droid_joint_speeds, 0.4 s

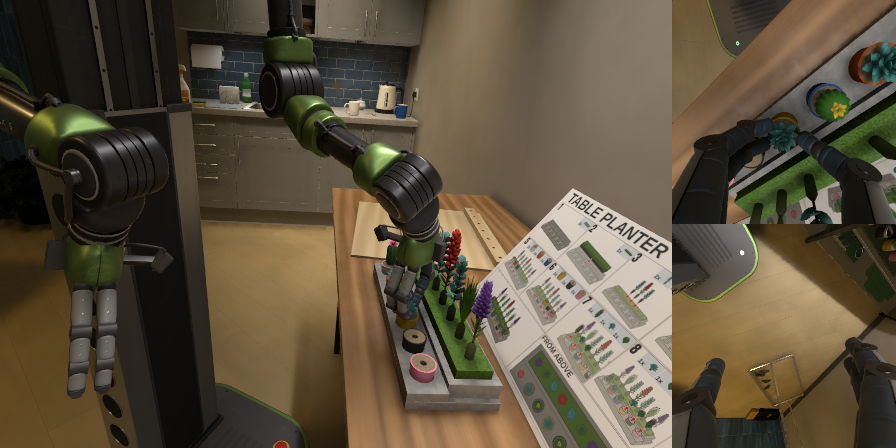R joints -2 -41 117 1 -107 34, 137 -267 119, 7 -35 -93, 89 -40 22, 126, tips 0 -75 146, 12 74 147, -12 74 147. L joints -28 3 77 -37 -89 -75, 439 101 74, -1 -4 -100, 28 96 -4, 26, tips 0 22 144, 12 -19 146, -12 -21 146. Torso joints 828. Base. Camera 542 -451 453, -38 83 -40, 89 44 6

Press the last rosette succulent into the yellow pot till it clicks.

[0.00, 0.00, 0.00, 0.00, 0.00, 0.00, 0.00, 0.000, 0.000, 0.000, 0.000, 0.000, 0.000, 0.000, 0.000, 0.000, 0.00, -0.01, 0.03, 0.00, -0.01, -0.01, 0.78, 0.000, 0.057, 0.020, 0.000, -0.043, 0.015, 0.000, -0.047, 0.014, 0.000, 0.000, 0.000, 0.000]
